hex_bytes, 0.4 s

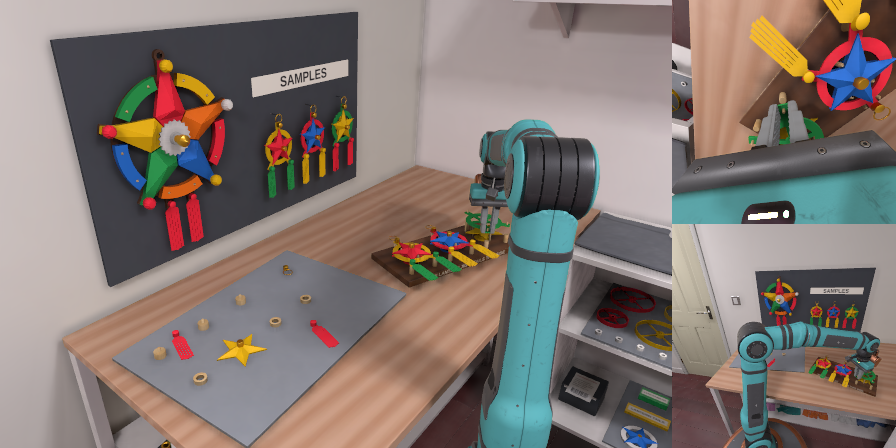R 407 624 1247, 0 100 0, -99 0 11, 13. Camera 708, 0 44 90, 100 1 0

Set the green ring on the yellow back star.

8047F4806800800800E9E
